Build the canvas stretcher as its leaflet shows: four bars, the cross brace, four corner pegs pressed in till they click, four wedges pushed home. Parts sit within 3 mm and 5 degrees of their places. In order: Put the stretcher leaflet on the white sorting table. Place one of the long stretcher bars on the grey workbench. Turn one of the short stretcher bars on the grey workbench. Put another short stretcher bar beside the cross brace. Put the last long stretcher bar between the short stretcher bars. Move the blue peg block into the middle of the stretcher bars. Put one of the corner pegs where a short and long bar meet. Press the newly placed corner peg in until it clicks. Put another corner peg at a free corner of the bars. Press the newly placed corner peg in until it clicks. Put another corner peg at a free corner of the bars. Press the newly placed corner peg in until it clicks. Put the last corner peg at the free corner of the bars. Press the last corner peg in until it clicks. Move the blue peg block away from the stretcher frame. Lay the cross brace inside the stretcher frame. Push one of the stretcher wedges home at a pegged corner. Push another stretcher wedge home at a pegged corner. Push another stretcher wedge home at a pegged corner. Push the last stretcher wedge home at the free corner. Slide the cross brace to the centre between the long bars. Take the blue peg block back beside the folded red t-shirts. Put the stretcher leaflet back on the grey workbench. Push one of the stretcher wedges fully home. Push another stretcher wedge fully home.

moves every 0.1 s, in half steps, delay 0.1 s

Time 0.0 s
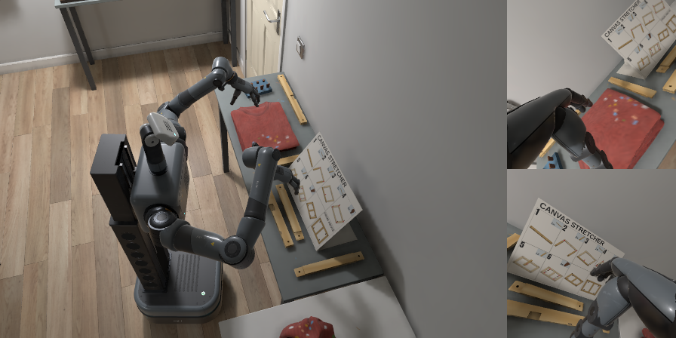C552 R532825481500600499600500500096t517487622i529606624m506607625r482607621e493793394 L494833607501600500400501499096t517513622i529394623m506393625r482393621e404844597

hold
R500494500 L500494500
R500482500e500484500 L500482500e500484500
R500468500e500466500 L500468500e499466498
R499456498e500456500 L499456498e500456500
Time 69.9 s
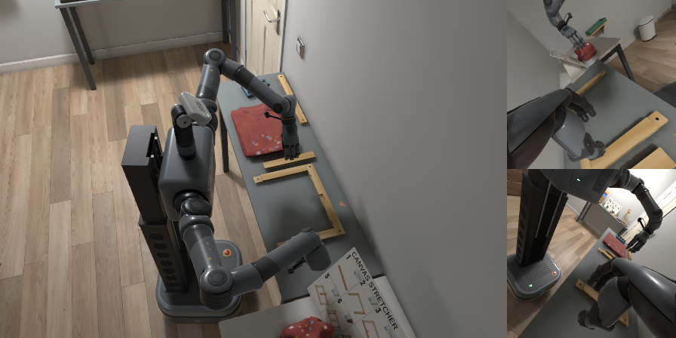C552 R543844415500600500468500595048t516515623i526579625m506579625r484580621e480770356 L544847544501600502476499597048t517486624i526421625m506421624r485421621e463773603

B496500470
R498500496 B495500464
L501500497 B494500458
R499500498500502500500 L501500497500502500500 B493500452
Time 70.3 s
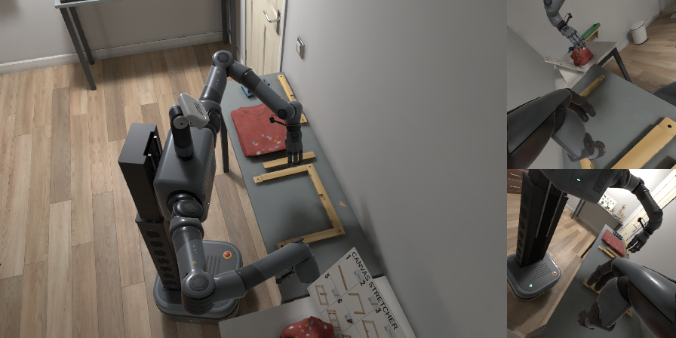C552 R534844404500600500477500597048t516515623i526579625m506579625r484580621e467770353 L548847534502600502485499599048t517486624i526421625m506421624r485421621e471773600

B492500446
B491500441
B491501435
B491501431
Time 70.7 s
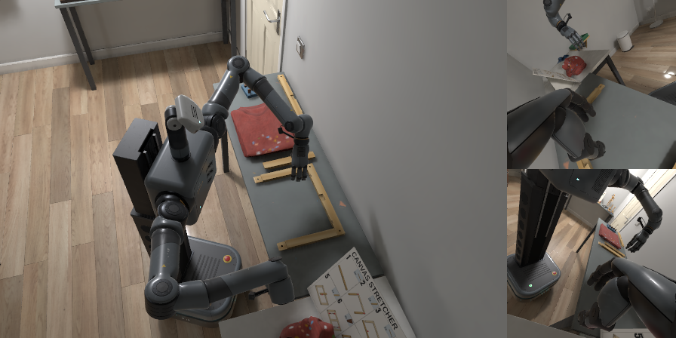C552 R517844389500600500495500600048t516515623i526579625m506579625r484580621e443770350 L552847514502600501503499600048t517486624i526421625m506421624r485421621e488773593

B490501427
B489501424
R498498501 B488501421
L497498499 B488501419
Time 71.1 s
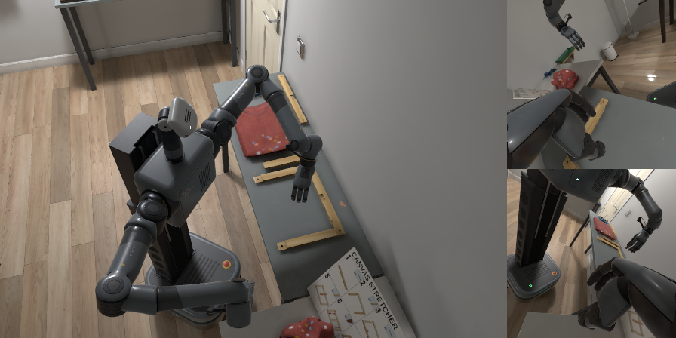C552 R490844373500600501518499598048t516515623i526579625m506579625r484580621e410770351 L553847487502600501525499597048t517486624i526421625m506421624r485421621e507773579

B489501418
L500500500 B488501416
R500500500 B488501416
B489501418
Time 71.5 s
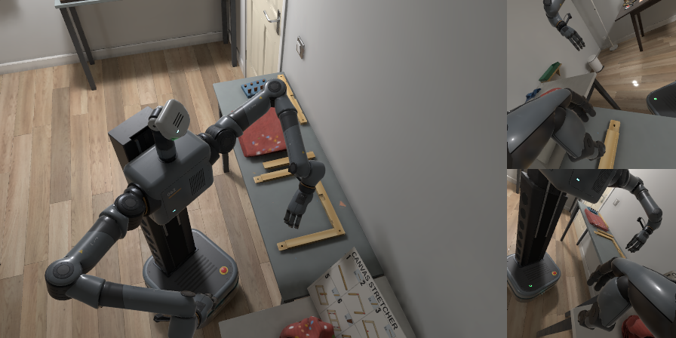C552 R456844363500600501542499591048t516515623i526579625m506579625r484580621e374770362 L546847457502600500549499587048t517486624i526421625m506421624r485421621e525774558

B489501419
B488501420
B489501423
B490501426
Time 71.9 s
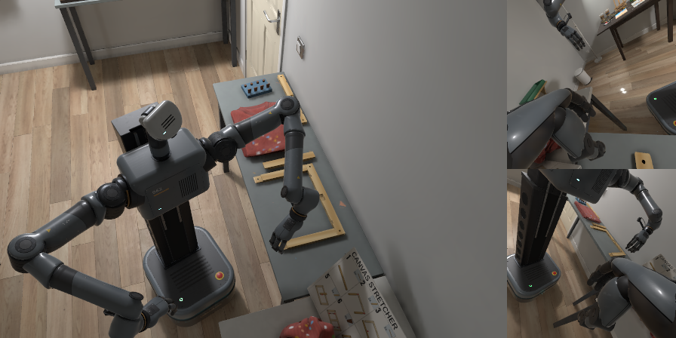C552 R422844361500600501563499578048t516515623i526579625m506579625r484580621e342770381 L532847431502600500569499573048t517486624i526421625m506421624r485421621e537774534

B490501430
B490501434
L501500502 B491501439
B492501444
